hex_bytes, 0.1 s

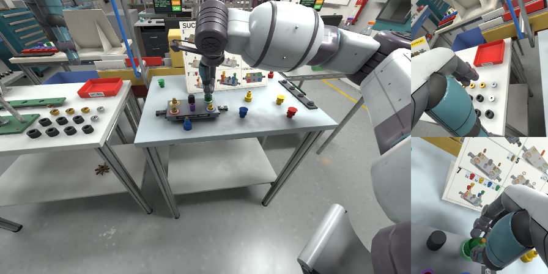R 11 294 558, 1 100 1, 13 -1 99, 12, tips 20 41 153, 34 74 154, 8 74 153. L -332 108 409, 0 100 0, 62 0 -78, 119, tips 22 14 152, 30 -130 154, 6 -130 154. Base. Camera 373, 0 71 71, 100 0 0

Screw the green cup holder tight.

7FB8068017EB7F16D1DC17FD7CF80C7FF8287FF8008337FE800800800800800800000800800800800800800800800800800800800
